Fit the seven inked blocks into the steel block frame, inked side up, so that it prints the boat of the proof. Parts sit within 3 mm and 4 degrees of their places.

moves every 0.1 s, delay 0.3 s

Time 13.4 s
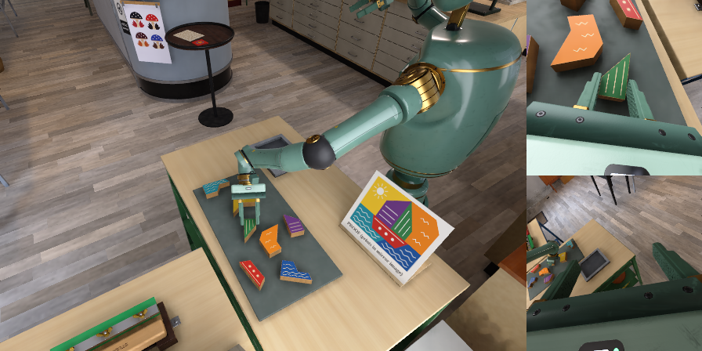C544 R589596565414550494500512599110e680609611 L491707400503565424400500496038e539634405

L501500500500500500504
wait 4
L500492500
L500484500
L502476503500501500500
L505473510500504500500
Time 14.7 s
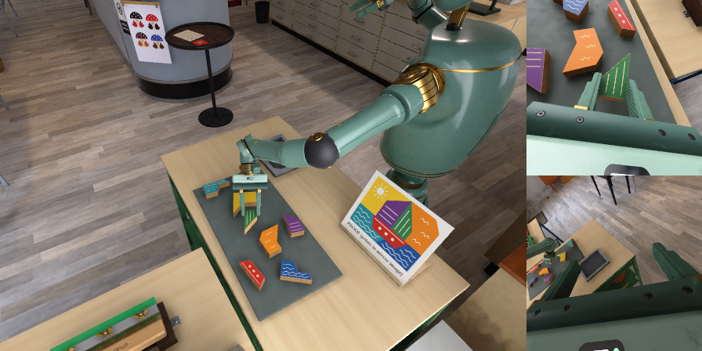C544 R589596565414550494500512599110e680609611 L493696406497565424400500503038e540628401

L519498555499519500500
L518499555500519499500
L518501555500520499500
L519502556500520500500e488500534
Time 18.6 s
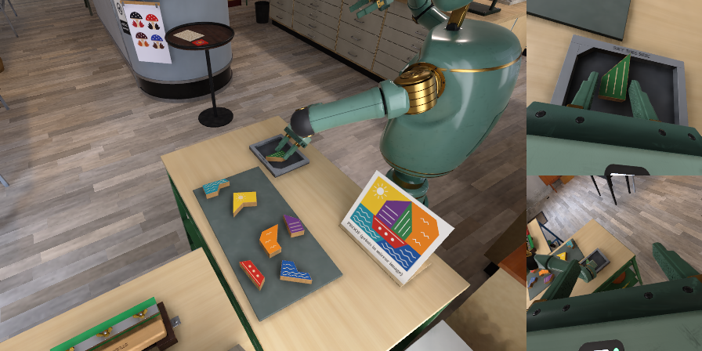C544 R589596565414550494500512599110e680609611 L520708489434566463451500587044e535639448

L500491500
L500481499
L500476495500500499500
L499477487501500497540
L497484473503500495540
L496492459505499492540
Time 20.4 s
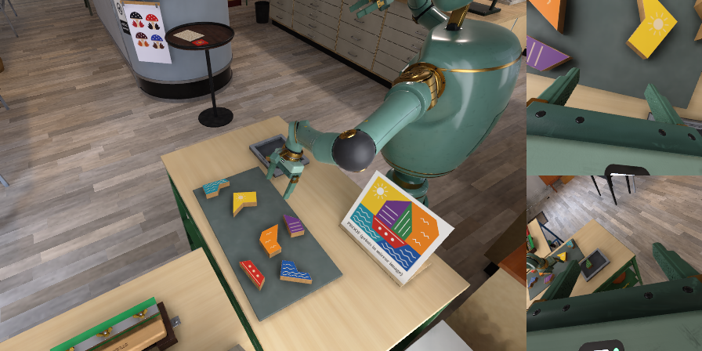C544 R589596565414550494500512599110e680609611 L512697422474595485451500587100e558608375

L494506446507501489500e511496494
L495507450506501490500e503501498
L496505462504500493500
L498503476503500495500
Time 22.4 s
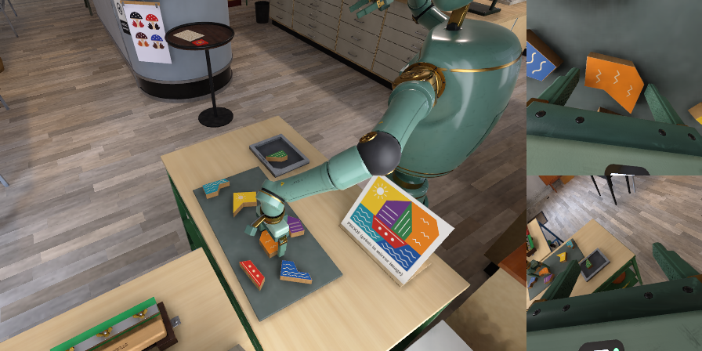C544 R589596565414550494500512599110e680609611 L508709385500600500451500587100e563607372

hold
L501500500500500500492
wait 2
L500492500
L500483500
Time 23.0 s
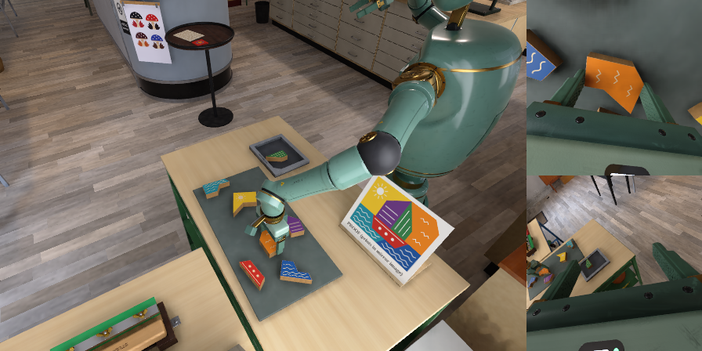C544 R589596565414550494500512599110e680609611 L508709385500600500451500587082e562607372

L501475505500498500500
L502473513500494500500
L504480527500487500500
L505491541501480499500
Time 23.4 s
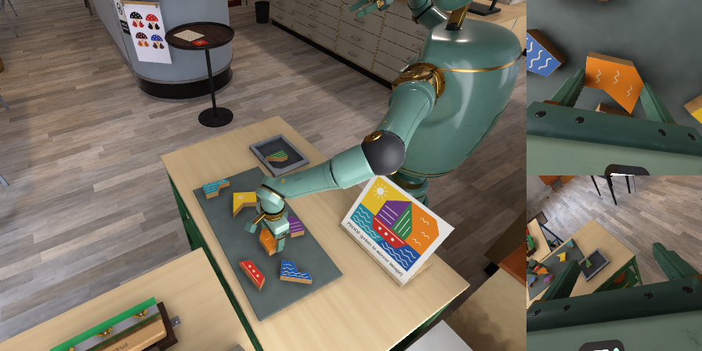C544 R589596565414550494500512599110e680609611 L509701387500600500449500586082e565605370

L506496552501476499500
L506497558500473499500
L507497560500472499500
L508498560501471499500
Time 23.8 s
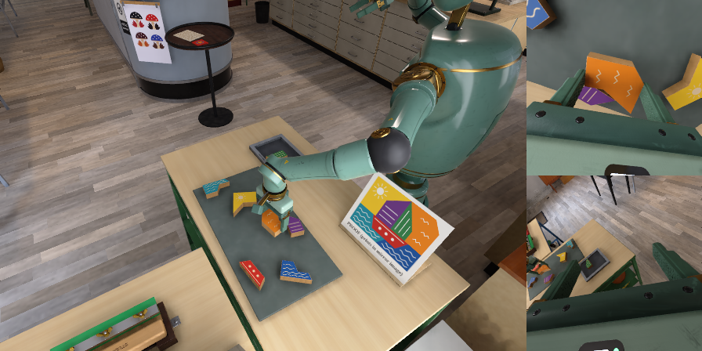C544 R589596565414550494500512599110e680609611 L510697402500600500428500570082e564604371

L508500560501471500500
L507501560500471500500
L507501560500471499500
L507502560501472499500
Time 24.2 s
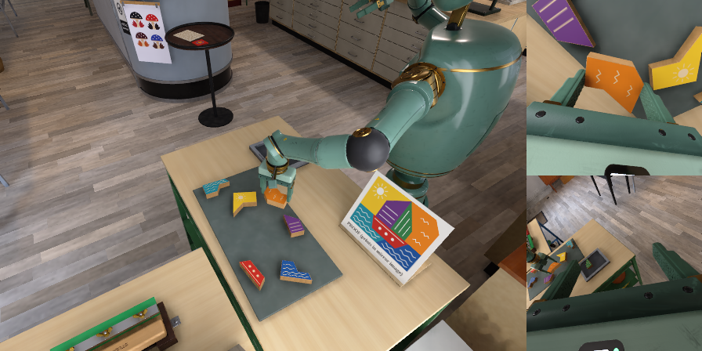C544 R589596565414550494500512599110e680609611 L514697429500600500406500533082e555609378

L507504559500472500500e472516536
L507505559500471500500e472514541
L506504557500472500500
L506505553501475500500
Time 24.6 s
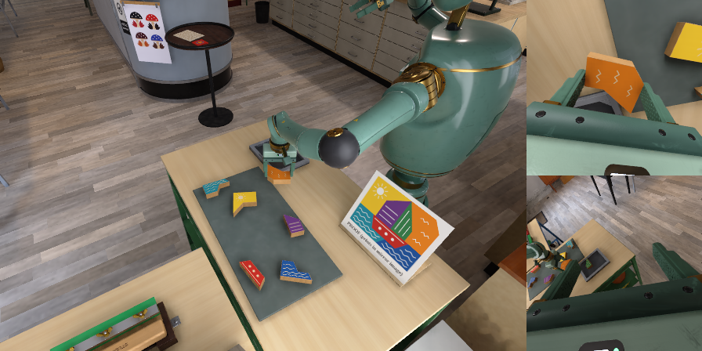C544 R589596565414550494500512599110e680609611 L517698455500600500400500491082e543618392

L505504540501481500500
L504503525500488500500
L502503512500494500500
L500503503
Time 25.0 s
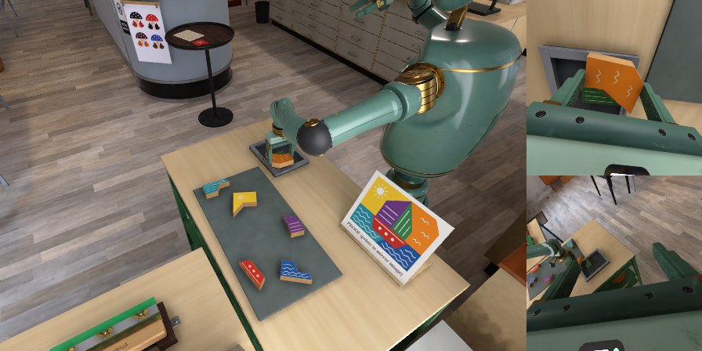C544 R589596565414550494500512599110e679609611 L520701478500600500411500454082e534623409

L500502499501499500500
L500500499
hold
hold
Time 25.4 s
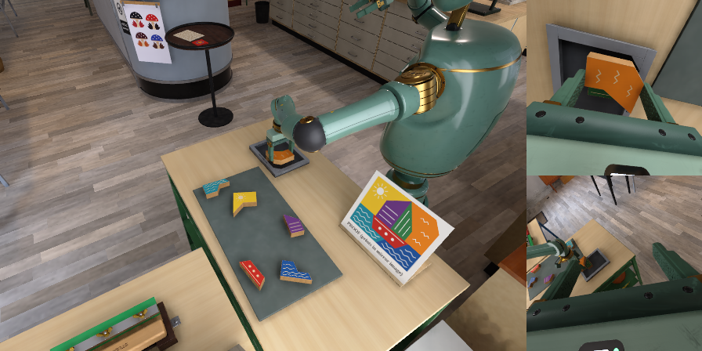C544 R589596565414550494500512599110e679609611 L520702480500600500413500451082e534624412

L501500500
L501501500
L502503500499500500500
L501505499
L501505499
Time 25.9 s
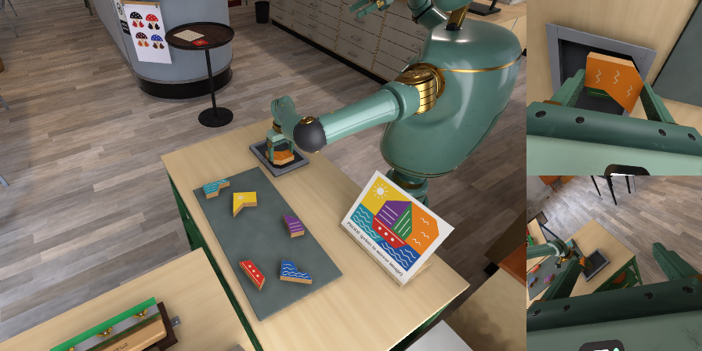C544 R589596565414550494500512599110e680609611 L521703480500600500413500451082e534624412

L501505500
L500504500
L500504500
L500504501
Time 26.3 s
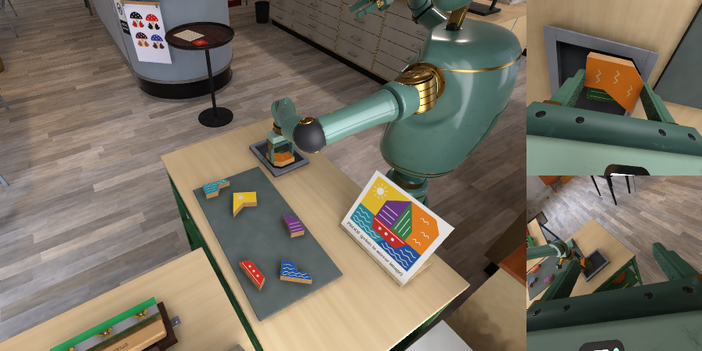C544 R589596565414550494500512599110e680609611 L521705480500600500413500451082e534625413

L501504502
L501505501
L500505500
L500505499
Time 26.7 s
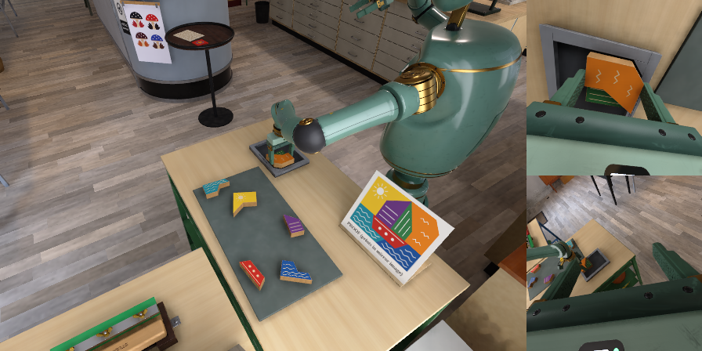C544 R589596565414550494500512599110e680609611 L521707481500600500413500451082e534626414

L500505499
L500504498
L499504498
L499504498
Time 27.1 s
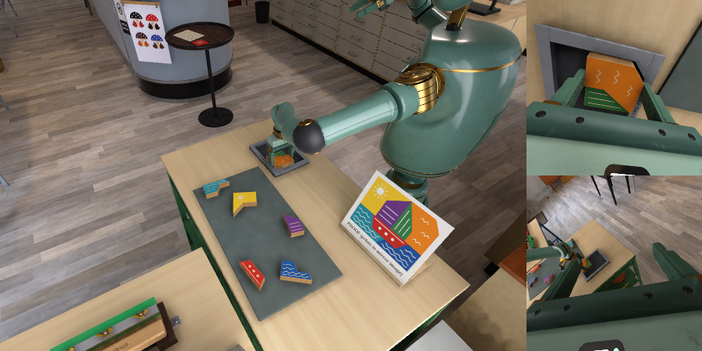C544 R589596565414550494500512599110e680609611 L521710480500600500413500451082e534628414

L500499500
hold
hold
hold
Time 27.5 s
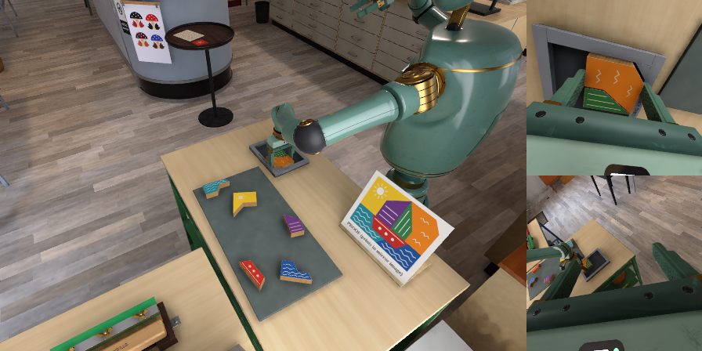C544 R590596565414550494500512599110e680609611 L521710480500600499413500451082e534628414

hold
hold
L500500499
L500502500
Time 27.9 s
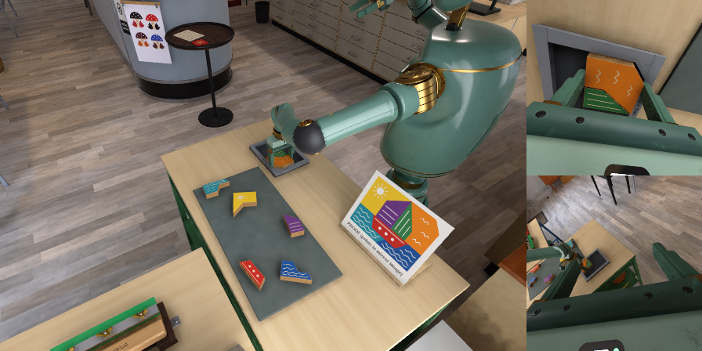C544 R589596565414550494500512599110e679609611 L521710480500600500413500451082e534628414

L500504500501500501500
hold
L500504500
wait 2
L500498500
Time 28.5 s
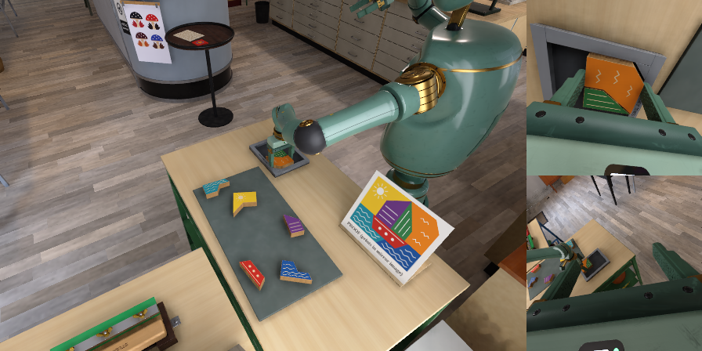C544 R590596565414550494500512599110e680609611 L521710480499600500413499450082e534628414

L501492500
L501486500
L501485500
L500490500
hold
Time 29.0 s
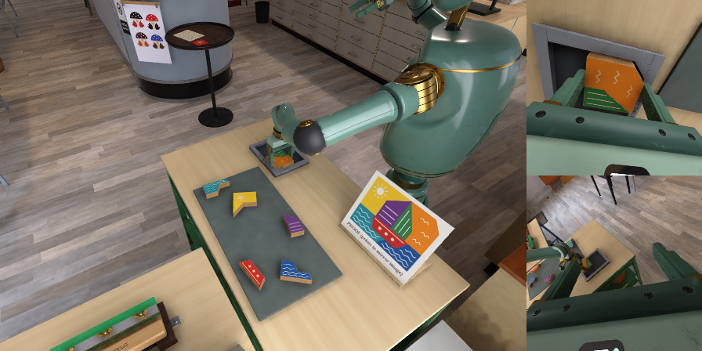C544 R589596565414550494500512599110e679609611 L521708480499600501413500451082e534627413

hold
hold
hold
L500497499
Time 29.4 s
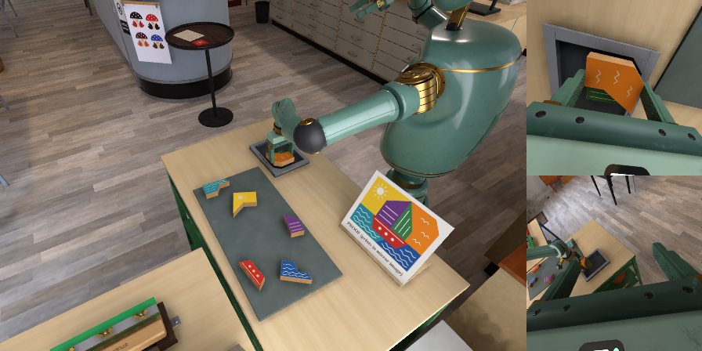C544 R589596565414550494500512599110e680609611 L521705480499600501413500451082e534626413

L500495498501501500500
L500496498
L500499498
L500502499
L500504500
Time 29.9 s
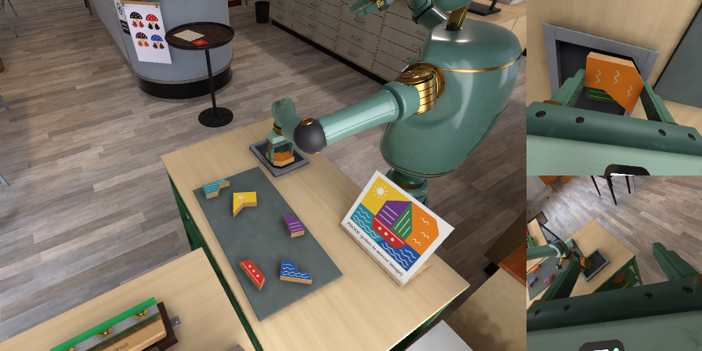C544 R589596565414550494500512599110e680609611 L521704480499600501413500451082e534625411

L500504501
L501504501
L501505501
L501505501
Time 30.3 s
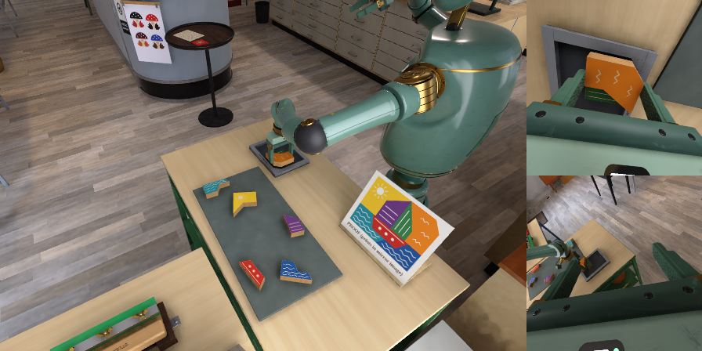C544 R589596565414550494500512599110e680609611 L520705480499600501413500451082e534626412

L500505500
L500505499
L500505498
L500504498
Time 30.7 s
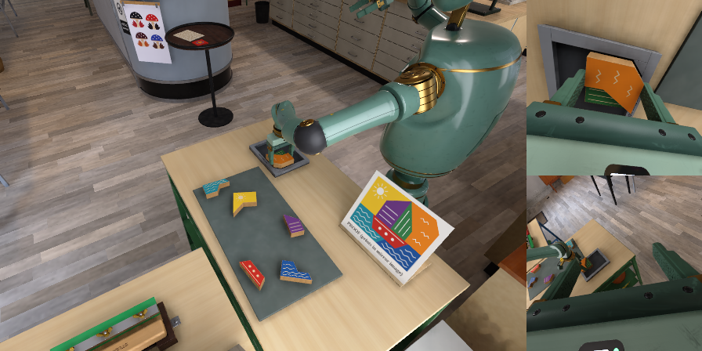C544 R589596565414550494500512599110e680609611 L521707480499600501413500451082e534627413

L500504499
L500503499
hold
hold
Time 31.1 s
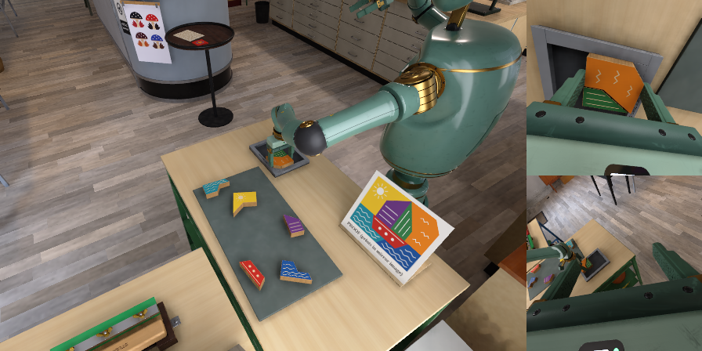C544 R589596565414550494500512599110e680609611 L521709480499600501413500451082e534628413

hold
L500501499500500499514
L500501499500500499506
L500500500
hold
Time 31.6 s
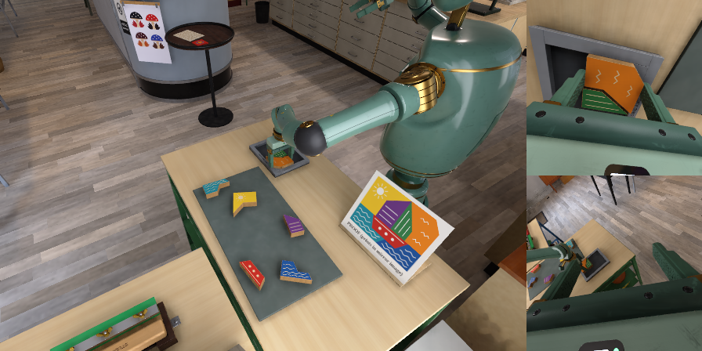C544 R589596565414550494500512599110e680609611 L521710480500600501413500451093e534628413

hold
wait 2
L499499502500500500510
L498498506
L494498513
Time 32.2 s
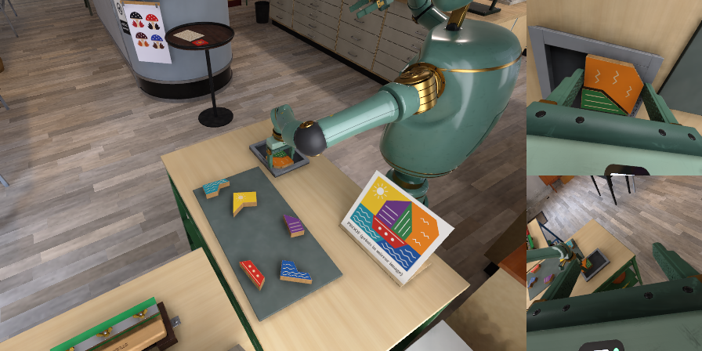C544 R589596565414550494500512599110e680609611 L520710480500600501413501451088e534628413

L489499517
L488499515
L491499510
L493499504
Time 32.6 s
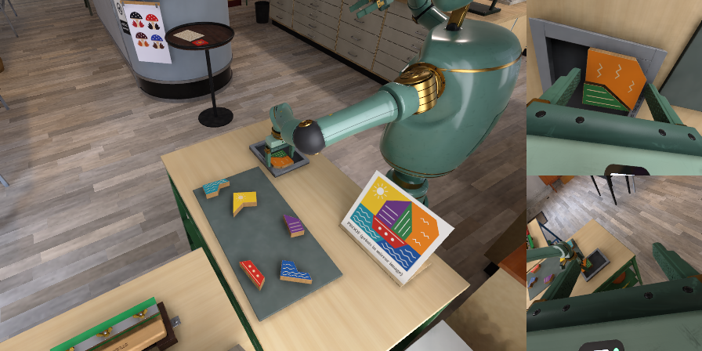C544 R589596565414550494500512599110e680609611 L518710484500600501413501451098e533629418

L496499500
L498500499
L499500500
L500500504
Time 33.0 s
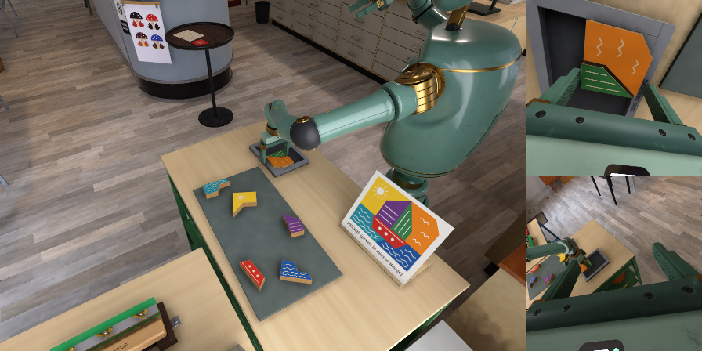C544 R589596565414550494500512599110e679609611 L515710487500600501413501451098e532629421

L500499508
L495499515
L489499519
L486500512
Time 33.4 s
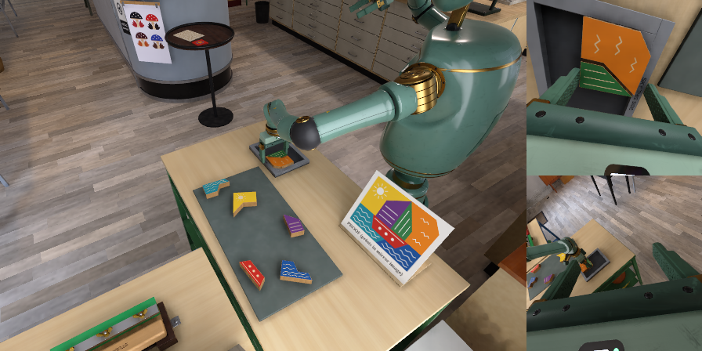C544 R589596565414550494500512599110e680609611 L514710488500600501413501451098e532630422

L484500500
L482499490
L481499485
L489500488
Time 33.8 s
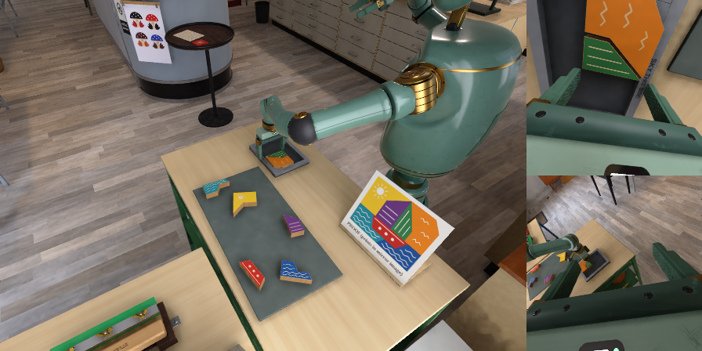C544 R589596565414550494500512599110e679609611 L509710494500600501413501451098e531631428

L498500493
L502499495
L502499496
hold
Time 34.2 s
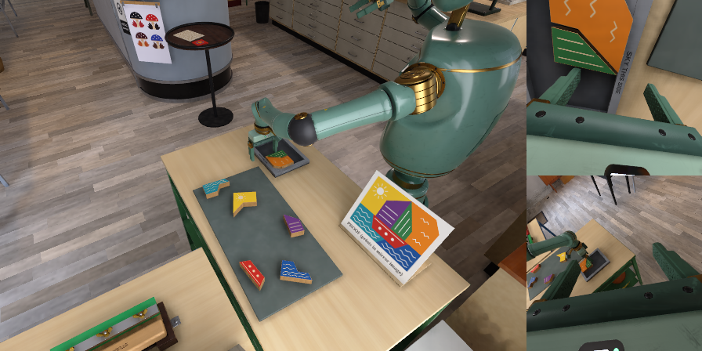C544 R589596565414550494500512599110e680609611 L503710489500600501413501451098e532630426

hold
L500499502
L499497503
L499497503
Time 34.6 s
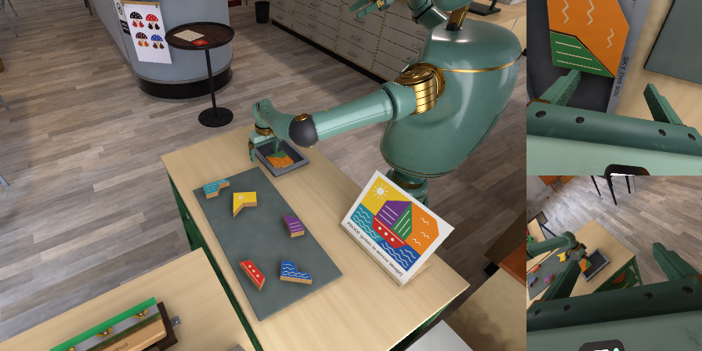C544 R589596565414550494500512599110e680609611 L504710488500600501413501451098e532630425

hold
hold
L500500499
L500498499
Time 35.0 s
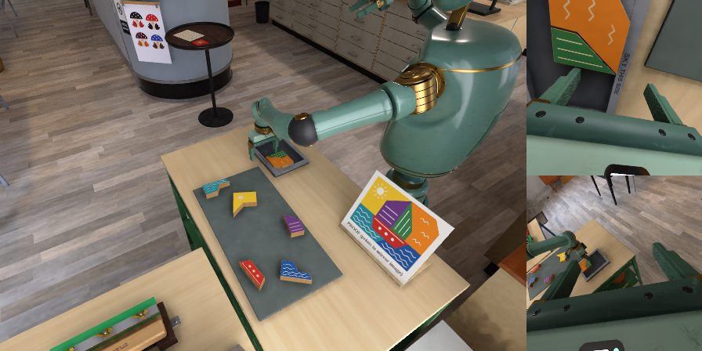C544 R589596565414550494500512599110e680609611 L503709489500600501413501451098e532630426

L500491500
L501483499
L502478495500499500500
L503477488499498499460
L506484473497495498460
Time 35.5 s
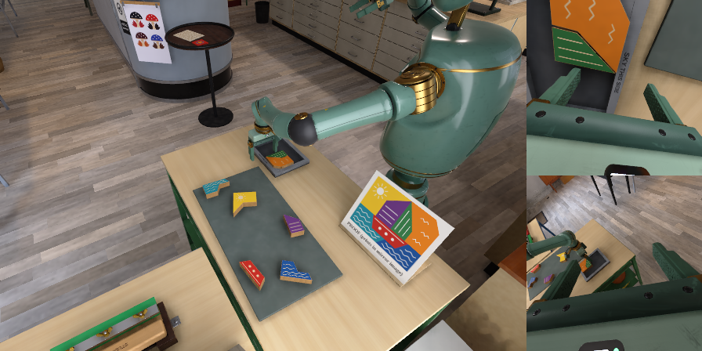C544 R589596565414550494500512599110e680609611 L503707489500600501413501451098e531628425

L509492458495492497460
L511496447495490496478
L512496441494489495500
L513497439494488494500
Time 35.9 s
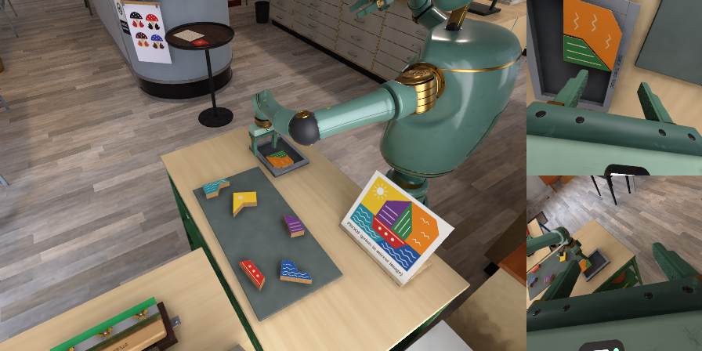C544 R589596565414550494500512599110e680609611 L505699481501600498415500447058e532623415

L513497440494488494500
L512498440495489494500
L512498439495489494500
L513499439495488494500
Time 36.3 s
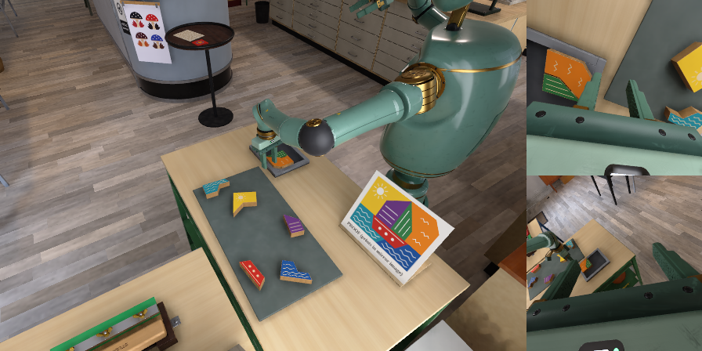C544 R589596565414550494500512599110e680609611 L510697452510599490427500431039e539619398

L513500439495488494500
L512500439495489494500
L512500440495489493500
L512501440496489493500
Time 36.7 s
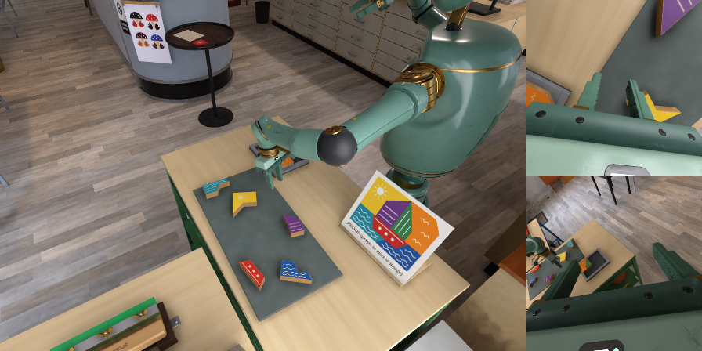C544 R589596565414550494500512599110e680609611 L515696429519597486438501421039e549613384

L512502441497489494500
L512503441497489493500
L512503440497488493500
L512504440497488493500e507499494
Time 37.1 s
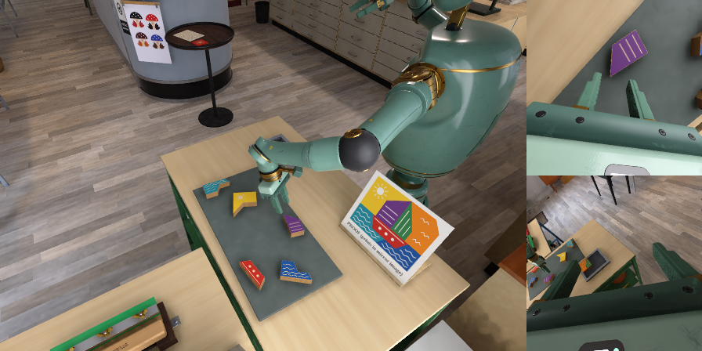C544 R589596565414550494500512599110e680609611 L520697399532593485455501411039e557609376

L512504440497489493500e503502497
L511505444497490494500e497504501
L510505448498491495500e494507506
L507504460498493496500e492509506
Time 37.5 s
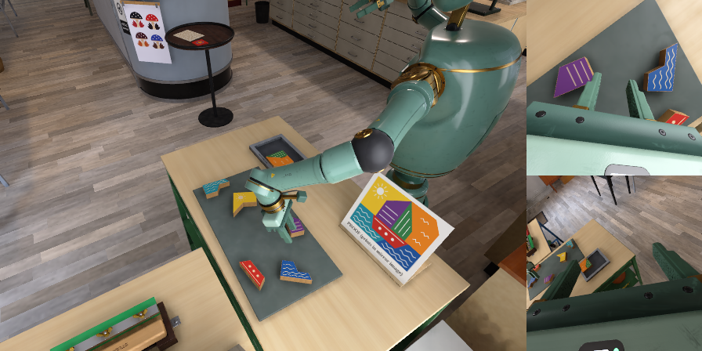C544 R589596565414550494500512599110e679609611 L524698376543589487469501405039e560608374

L504502475499495497500
L503501488
hold
hold
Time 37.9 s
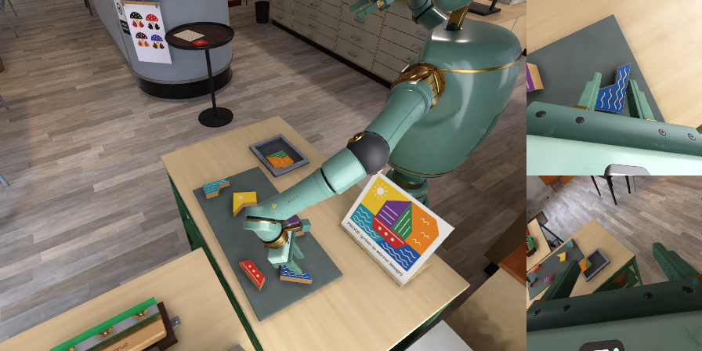C544 R589596565414550494500512599110e679609611 L528700356551585491482500402039e557611377

hold
L503506500
L506512499
L506514499
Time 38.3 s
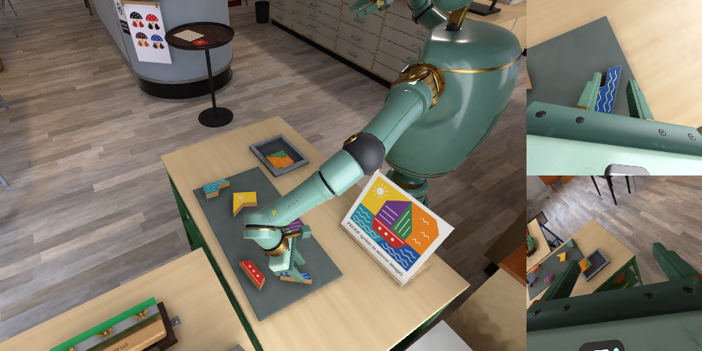C544 R589596565414550494500512599110e679609611 L528700354552585491483500401039e556611377

L503513500
L501510501
L500506500
hold
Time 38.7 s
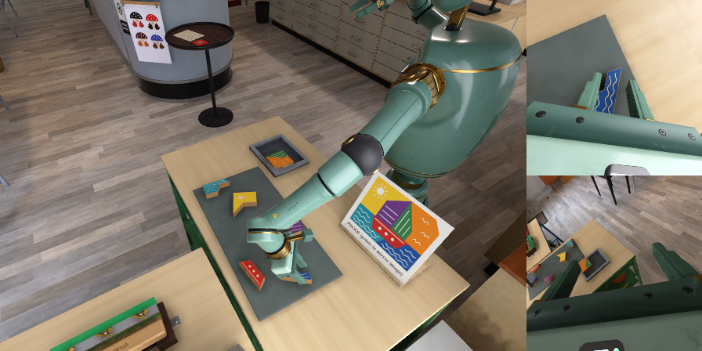C544 R589596565414550494500512599110e679609611 L530705354552585491483500401039e555614378

hold
hold
L500500500500500500476
hold
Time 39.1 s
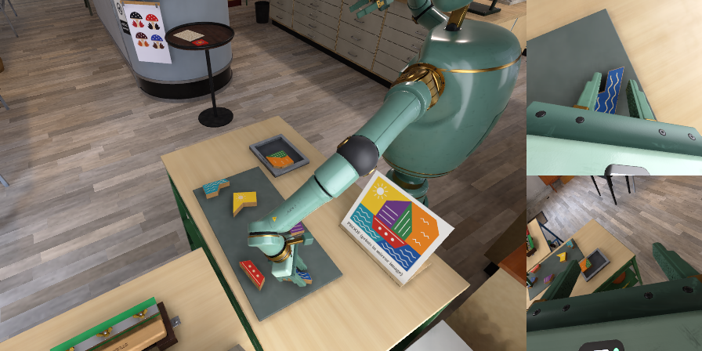C544 R589596565414550494500512599110e679609611 L531707354552585491483500401039e554615379

hold
hold
hold
L501500500500500500493
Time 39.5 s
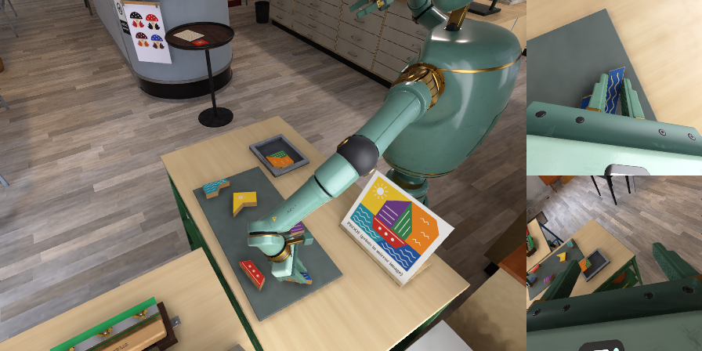C544 R589596565414550494500512599110e679609611 L530707354552585491483500402020e554615379

hold
L500500500500500500504
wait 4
L501492500
L501484500500501500500
L501476504501503501500
L501472510501508502500
L502479522501518504500e525482483
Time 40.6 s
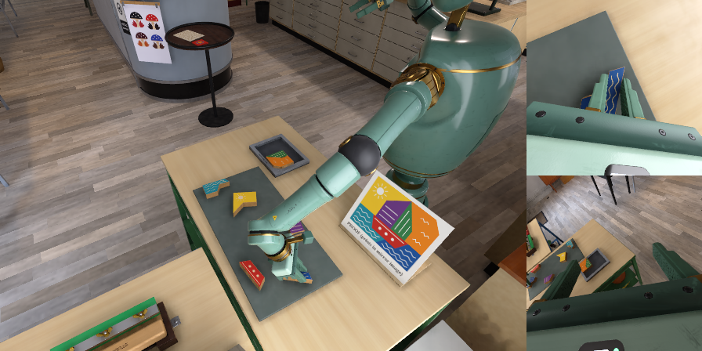C544 R589596565414550494500512599110e679609611 L530704354552585491482500402020e556612377

L502488534502527506500
L501493543504534507500
L502494547505538507500
L502494550506540507500
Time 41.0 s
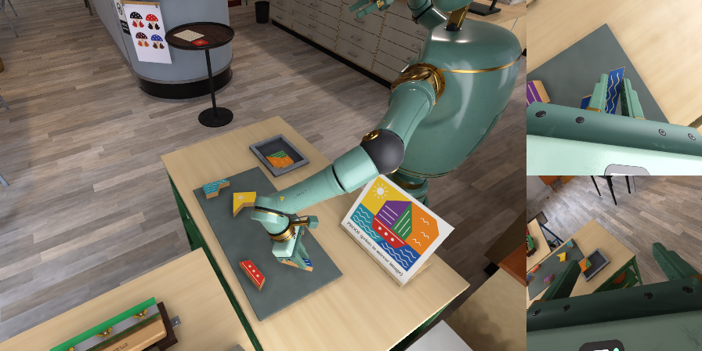C544 R589596565414550494500512599110e679609611 L531695363542588480457500410020e566604370

L501495550507540506500e510499495
L501496550508539504500e505503497
L501497549507539502500e500504499
L502497549506540501500
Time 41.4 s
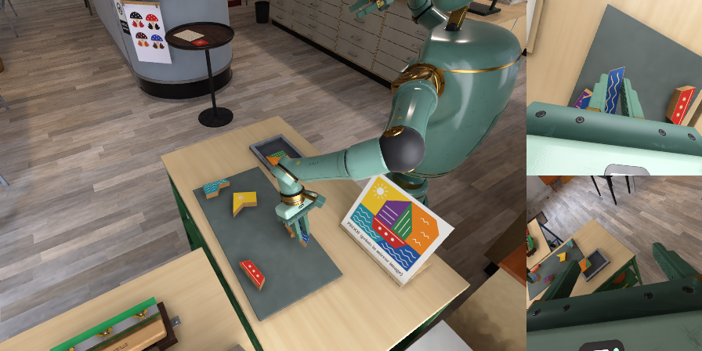C544 R589596565414550494500512599110e679609611 L531693384517594470414500449020e572601367

L501498550506540500500
L501498549505539500500
L501499549503539500500
L501500549502540500500
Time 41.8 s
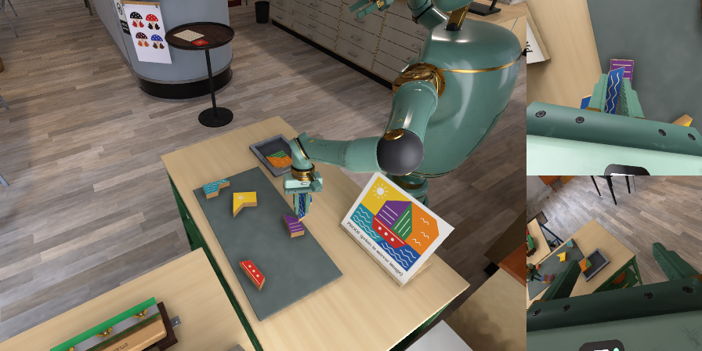C544 R589596565414550494500512599110e679609611 L532692406499597475400501507020e569603368

L501500549501540500500
L501501549499539500500
L501502549499539501500
L501503549499540503500
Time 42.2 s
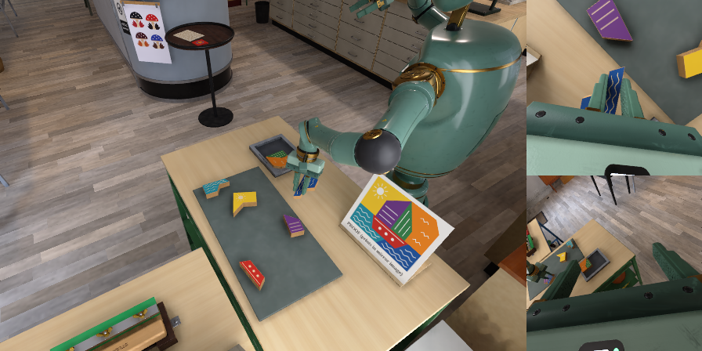C544 R589596565414550494500512599110e679609611 L532692428486597482422500563020e559608374

L501503548499540504500
L501503549499539505500e476513528
L501504549499539507500
L500504549500540508500
